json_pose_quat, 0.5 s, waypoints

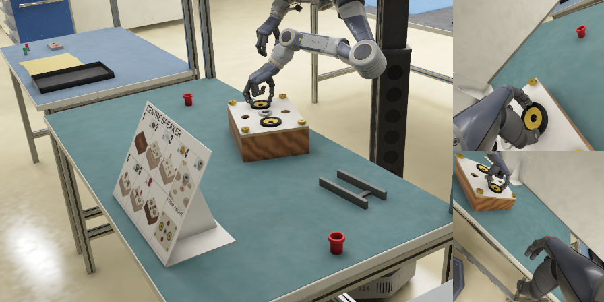R 336 -151 1002, 0 0 -100, 76 65 0, 50, tips 14 14 124, 23 79 125, 6 80 125, -10 40 66, -22 39 59. L 382 250 942, 1 0 -100, -99 -15 -1, 49, tips 14 -15 124, 23 -79 125, 6 -80 125, -10 -40 66, -22 -39 60. Base. Camera 356 2092 1630, 8 -90 -43, -100 -5 -8
{"right": {"position": [0.336, -0.151, 1.002], "rotation": [0.001, -0.421, -0.907, 0.000], "gripper": 0.050, "thumb": [0.014, 0.014, 0.124], "index": [0.023, 0.079, 0.125], "middle": [0.006, 0.080, 0.125], "ring": [-0.010, 0.040, 0.066], "little": [-0.022, 0.039, 0.059]}, "left": {"position": [0.382, 0.250, 0.942], "rotation": [0.005, -0.758, 0.652, -0.003], "gripper": 0.049, "thumb": [0.014, -0.015, 0.124], "index": [0.023, -0.079, 0.125], "middle": [0.006, -0.080, 0.125], "ring": [-0.010, -0.040, 0.066], "little": [-0.022, -0.039, 0.060]}, "base": [0.000, 0.000, 0.000]}

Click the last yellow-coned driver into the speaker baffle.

{"right": {"position": [0.339, -0.150, 1.001], "rotation": [0.002, -0.421, -0.907, 0.001]}, "left": {"position": [0.383, 0.252, 0.942], "rotation": [0.002, -0.758, 0.653, 0.001], "gripper": 0.087, "thumb": [0.017, 0.007, 0.124], "index": [0.024, -0.094, 0.125], "middle": [0.007, -0.097, 0.125], "ring": [-0.010, -0.040, 0.067]}}
